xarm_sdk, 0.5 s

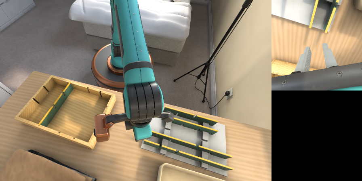R 789 206 103, 0 -1 -100, 94 33 0, 29. Camera 950 201 616, -55 -4 -84, -11 99 3
arm.set_servo_cartesian([788.6, 205.7, 102.6, -180.0, 0.6, 109.3])
arm.set_gripper_position(222)

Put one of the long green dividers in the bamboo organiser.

arm.set_servo_cartesian([833.1, 374.2, 96.0, -180.3, 0.1, 83.0])
